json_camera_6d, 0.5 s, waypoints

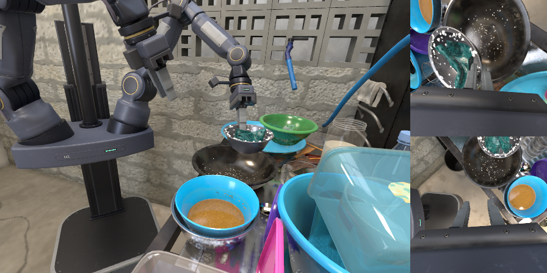R -88 -100 478, 30 77 56, 59 32 -74, 34. L 112 -22 631, 2 99 -11, -11 11 99, 6. Camera 1108, 3 -93 -37
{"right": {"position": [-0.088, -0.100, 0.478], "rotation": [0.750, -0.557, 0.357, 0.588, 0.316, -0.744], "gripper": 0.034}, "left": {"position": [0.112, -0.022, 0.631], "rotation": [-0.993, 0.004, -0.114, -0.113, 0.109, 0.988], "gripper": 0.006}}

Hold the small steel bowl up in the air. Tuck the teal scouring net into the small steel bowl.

{"right": {"position": [-0.092, -0.102, 0.473], "rotation": [0.750, -0.555, 0.359, 0.590, 0.317, -0.743], "gripper": 0.034}, "left": {"position": [0.232, 0.018, 0.629], "rotation": [-0.917, 0.117, -0.382, -0.368, 0.127, 0.921], "gripper": 0.000}}
